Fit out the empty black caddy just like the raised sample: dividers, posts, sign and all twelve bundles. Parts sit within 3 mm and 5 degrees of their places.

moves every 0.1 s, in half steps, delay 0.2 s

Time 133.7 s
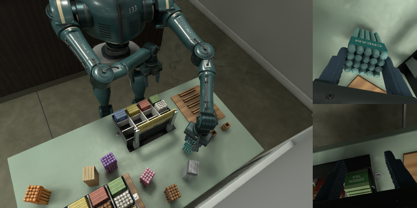C557 R517716425512597479586500551060e460655381 L564712337499600501417499556053e565642410

hold
L500472500
L500444500
L500416500
L500406500
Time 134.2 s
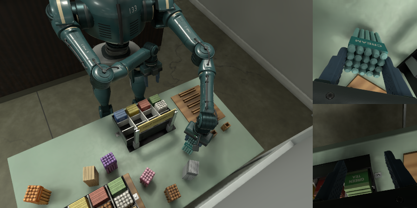C557 R517716425512597479586500551060e460655381 L564709336499600501417499556053e567639410

L500400500
Re500500500 L498402500e506448503
L500400500e500444502
L500398500500498500500
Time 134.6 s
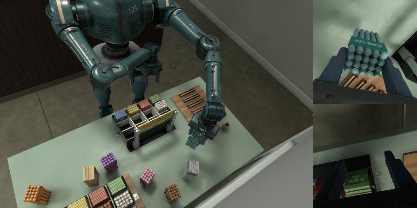C557 R517716425512597479586500551060e460655381 L564692337499600501417499556053e569632411

L496400502500496500500
L485404505500494500500
L463416512500486500500
L436434520500474500500
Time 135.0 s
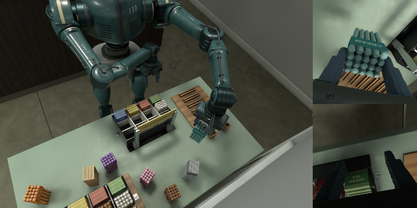C557 R517716425512597479586500551060e460656381 L564668337499600501416499555053e568619411

L417460526500466500500
L409484529500464500500e503486506
L407498529500462502500e500488502
L407500529500462502500
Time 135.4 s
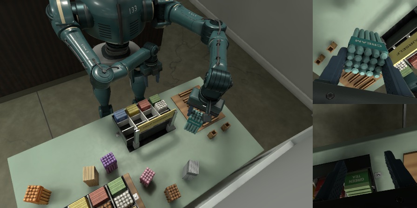C557 R517716425512597479586500551060e460655381 L550656341500600500407500538053e568614412

L405500531500462502500
L405498531500462502500
L405498531502460500500
L407498529502460500500e468484483
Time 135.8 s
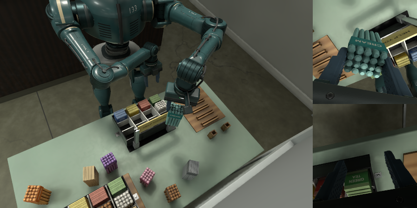C557 R517716425512597479586500551060e460655381 L530655347500600500401500511053e566613411

L405498529500462500500
L405498529500462502500
L407498529500460502500
L409500529500460502500
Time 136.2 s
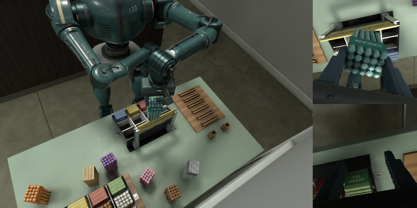C557 R517716425512597479586500551060e460655381 L512655353500600501401500486053e561611408

L413514528500464500500
L419530526500468500500
L442552518500476500500e471514485
L465566513500486502500e485522488
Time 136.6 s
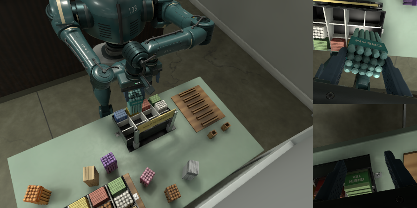C557 R517716425512597479586500551060e460655381 L493656359500600501409500459053e552609404

L485570507500494502500
L496570504
L500560500
L500536500
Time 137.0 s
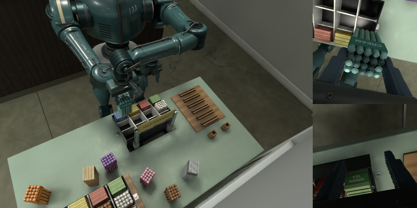C557 R517716425512597479586500551060e460655381 L484670361500600501415500448053e548616401

L500512500
hold
L500500500
hold
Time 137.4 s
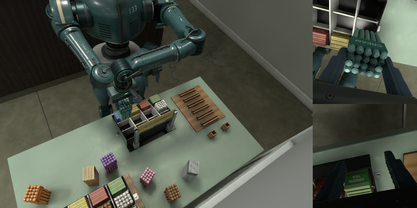C557 R517716425512597479586500551060e460655381 L484677361499600501415500448053e548619400

R496500498
R477498488502504500500
R454496475504506502500
R430494461504510502500
R412494451506512503500
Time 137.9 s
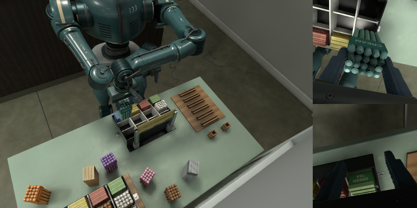C557 R514716423512597480587500549060e459655379 L484677361499600501415500448053e548619400

R407494449506514503500
R405494448506514505500
R405494448506514505500
R405494448506514503500e389478467
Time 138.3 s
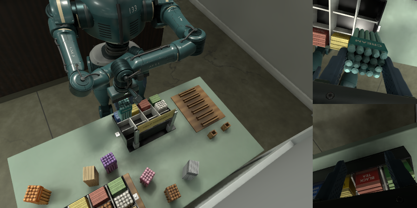C557 R496715413509598482591499541060e442655369 L484677361499600501415500448053e548619400

R404494450506514503500
R407492449506514505500
R407494447506514505500
R411496445506514503500
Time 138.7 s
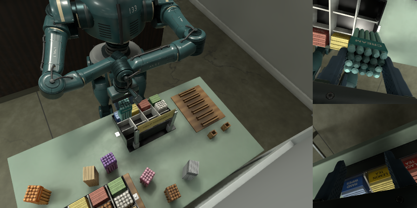C557 R476713402506599486595499532060e419651362 L484677361499600501415500448053e548619400

R413498441508514503500e373464520
R418500436508514503500e380464530
R423502430506516501500e390464539
R425504426506516501500e399472546 L500502500
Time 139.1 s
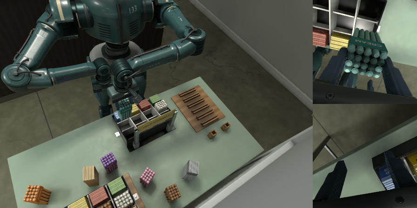C557 R455713387502600491598500521060e385643365 L484677361499600501415500448053e548619400

R430504419506516503500e419476544 L500518500502498500500
R434506419508516503500 L500538500
R439508422506514501500 L500552500
R445508428506514501500 L500556500
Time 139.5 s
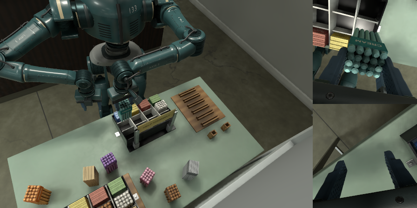C557 R441713373501600495599500511060e370639373 L483679361499600501415500447053e548619400

R457504446504510500500 L500548500
R471502463502508500500 L502534500e496510498
R488502481 L500518500
hold
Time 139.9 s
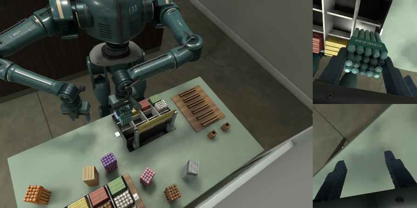C557 R430714359501600500600499501060e361636379 L484691361499600502415500447053e547626399

R500500500
hold
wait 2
L502522500
L502546500500502500500
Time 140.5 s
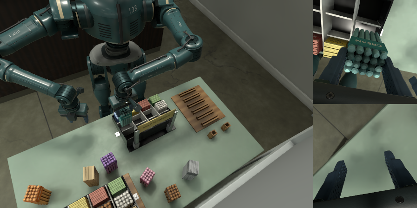C557 R430715358501600499600499501060e361636379 L483692361499600501415500447053e547626399

L500568502
L500576500
L500574502
L500566502
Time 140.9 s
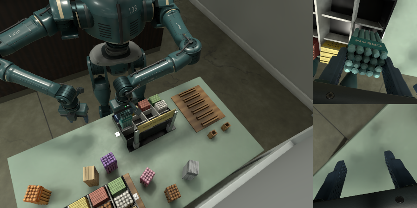C557 R430715358501600499600499501060e361636379 L484702361500600502415501448053e546633399

L500548500e492520499
L500532500
L500514498
hold
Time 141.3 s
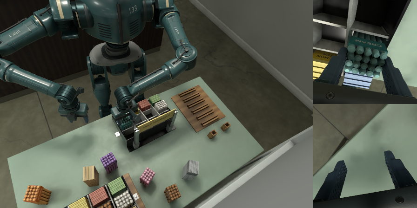C557 R430715358501600499600499501060e361636379 L484715361500600502415500448053e545638399

hold
hold
L500500502500500500510
L500500502500500500507
L500500500
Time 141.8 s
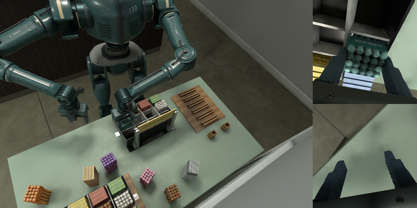C557 R430715358501600499600499501060e361636379 L484716361500600501415500448053e544639399

hold
L500486500
L500462500
L502436500
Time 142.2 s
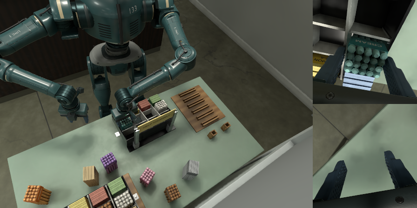C557 R430715358501600499600499501060e361636379 L484716361500600501415500448060e545639399

L508420503
L529430515
L559458532e564468524
L584488544e581478538
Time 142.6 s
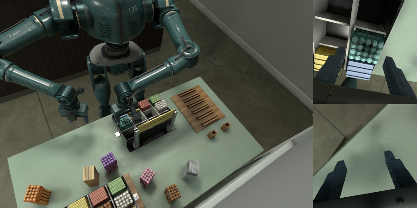C557 R430715358501600499600499501060e361636379 L484704362499600501415500448060e547633399

L594504549
L594512549
L594512549
L594514549502500498500
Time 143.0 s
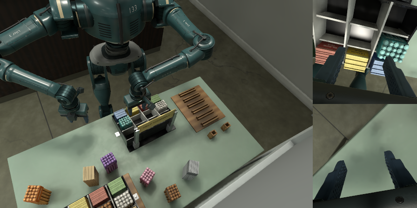C557 R430715358501600499600499501060e361636379 L502700371499600501415500448060e568628410

L592514549e568496567
L592512549
L592510547
L594512549
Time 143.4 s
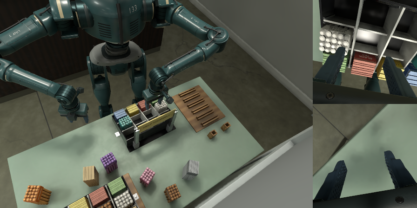C557 R430714358501600499600499501060e361636379 L520702380500600501415501448060e579628421

L592514547
L586518545
L576524540500500500500
L555530530
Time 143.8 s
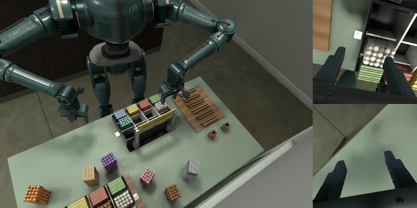C557 R430715358501600499600499501060e361636379 L542705391500600501415501448060e594629444

L530534517e506508521
L510528505e500502500
hold
hold
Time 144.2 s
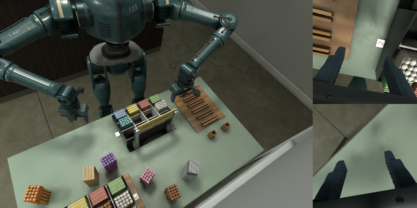C557 R430715358501600499600499501060e361636379 L552711397500600501415501448060e596631451

L500500500
hold
B500498503
B500494512
B500489525
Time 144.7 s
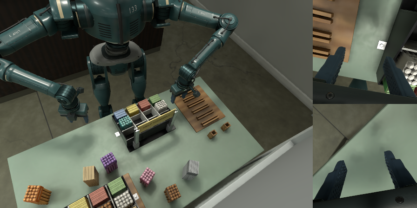C557 R430715358501600499600499501060e361636379 L552712397501600501415501448060e596631451

B501483539
B501477551
B502472561
B502469568
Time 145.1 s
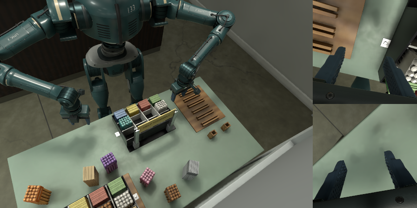C557 R434714354501600499600500509060e364636366 L552712403501600501419501441060e591631462

B503466574
B503465576
B503465578
B502467575
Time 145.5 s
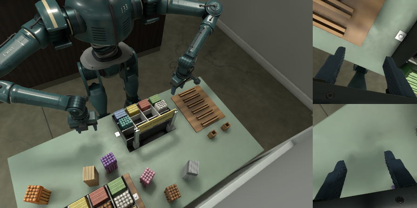C557 R444715345501600499596499526060e372636348 L552712414500600501431501428060e580631478

B502469570
B502471563
B502475554
B501481543
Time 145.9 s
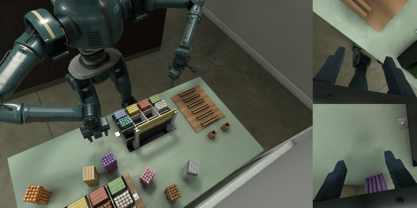C557 R458715338501600500588499547060e387636325 L548712429500600501449501414060e562631497

B501486531
B500492517
hold
hold
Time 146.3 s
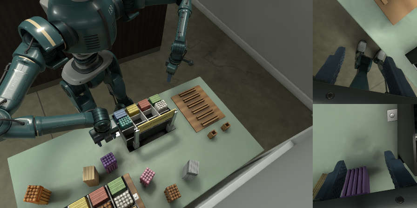C557 R467715335501600500581499558060e398636312 L544712437500600501461501408060e549631507

hold
hold
hold
R500476498
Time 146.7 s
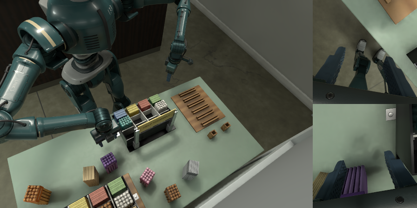C557 R467714335501600500581499559060e399636312 L544712438500600501462501408060e548631507

R506448497
R524434484494502495500
R545436468491504493505
R567460450487506491500
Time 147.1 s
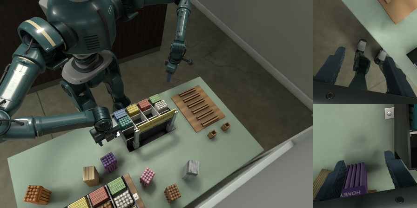C557 R468709334501600500581499559060e398635312 L544712438500600501462501408060e548631507

R582488440483508490500
R591504435481508488500e566500499
R591508435479508488500e562500500
R589510432479510486500e566506504
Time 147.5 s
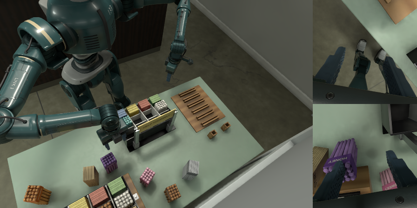C557 R481700325507599490583499556065e405632311 L544712438500600501462501408060e548631507

R591510433479510486500e564506506
R591510433479508488500
R589508434479508488500
R591506433477508488500
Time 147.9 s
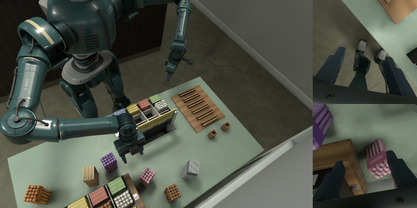C557 R500702311515596476587499550065e419633312 L544712438500600501462501408060e548631507

R591508433477508488500
R589510432479508490500
R589508432479508490500
R585508438479508490500
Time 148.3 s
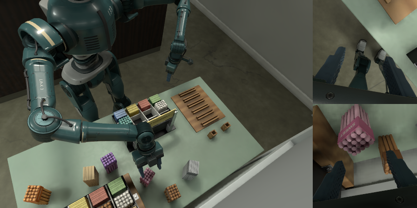C557 R521704295520589459590499544065e439637317 L544712438500600501462501408060e548631507

R576506443479506490500
R558504458483504492500
R539502472488504495500
R519500486
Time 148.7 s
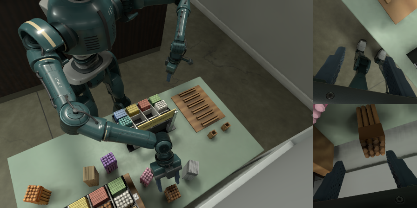C557 R536705284523582448592500539065e452641325 L544712438500600501462501408060e548631507

R507502495
hold
hold
R500516500498500500500
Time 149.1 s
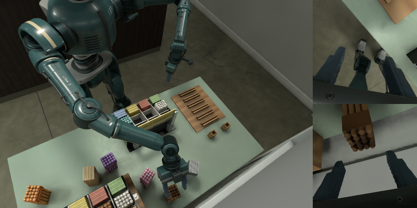C557 R541705281523579443593499537065e458643330 L544712438500600501462501408060e548631507

R500532500
R500544500
R500544500
R500536500
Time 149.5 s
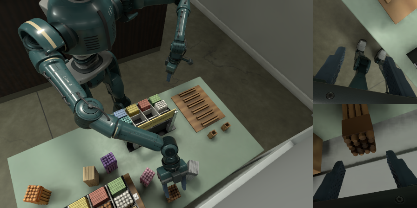C557 R541709281523579443593500537065e459645331 L544712438500600501462501408060e548631507

R500526500
R500514500
hold
hold
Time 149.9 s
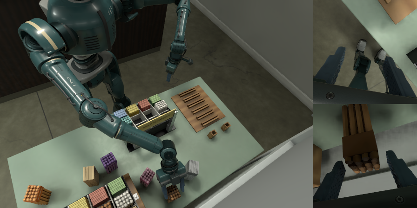C557 R541717281523579443593500537065e461650335 L544712438500600501462501408060e548631507

R500500500500498500472
hold
hold
hold
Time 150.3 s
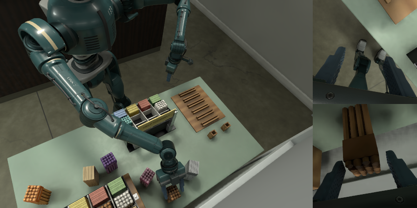C557 R541717281524579443593500538061e461650335 L544712438500600501462501408060e548631507

hold
hold
R500498500500500500493
R500490500500500500504
R500478500
